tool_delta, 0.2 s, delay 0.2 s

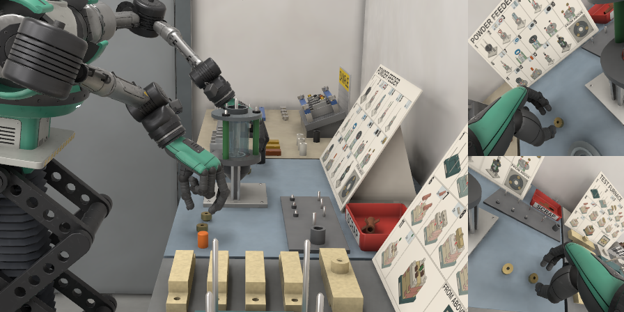R -58 416 1183, -1 100 0, 96 1 -27, 31, tips 15 23 125, 24 69 126, 6 69 125, -10 40 66, -21 39 59. L 36 416 1586, 1 100 1, -100 1 2, 28, tips 15 -25 124, 24 -68 125, 6 -68 125, -10 -40 66, -21 -39 60. Base. Camera 475, 0 26 97, 100 -1 0

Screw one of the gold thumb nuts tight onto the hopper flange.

R500500512500500500496t500502500i500499500m500498499r500501500l500500500 Lt500500500i500501500m500501500r500500501l500501500 B500500500
